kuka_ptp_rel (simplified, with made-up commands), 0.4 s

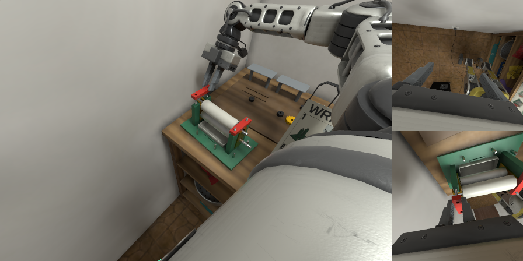R joints 82 72 -90 77 -61 81 -92, 442 -391 986, -2 50 -87, -100 -5 0, 19. L joints 11 110 13 134 -59 92 -135, 263 307 1149, 0 0 -100, 0 -100 0, 110. Torso joints 474. Base. Head -40 51. Camera 99 -49 1341, 48 -40 -78, -64 -77 0

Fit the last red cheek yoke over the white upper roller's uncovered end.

R: PTP_REL {A1 -0.60, A2 -0.37, A3 -0.10, A4 -0.51, A5 0.04, A6 -0.33, A7 -0.57}
R: GRIP(9.0)
L: PTP_REL {A1 -0.18, A2 0.10, A3 0.10, A4 -0.06, A5 0.02, A6 -0.09, A7 -0.04}
